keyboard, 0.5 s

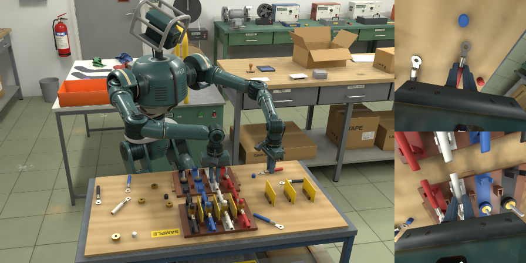R 68 846 1297, -1 100 0, -99 -1 -16, 13. L 322 878 1424, -1 100 -1, -30 1 95, 13. Base. Camera 903, 0 44 90, 100 0 0

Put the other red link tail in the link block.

R> a1 r12 s1 z15 L> a1 r10 s1 x5
